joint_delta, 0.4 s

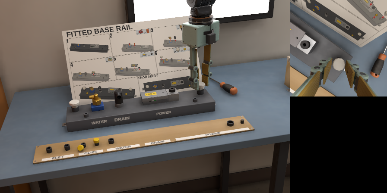R joints 78 47 93 0 40 165, 210 -823 99, 0 0 -100, -89 -47 0, 44. Torso joints 152. Base. Camera 604 394 677, -12 -89 -45, -98 17 -6

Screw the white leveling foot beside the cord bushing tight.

R500500500500500148500 B500500500
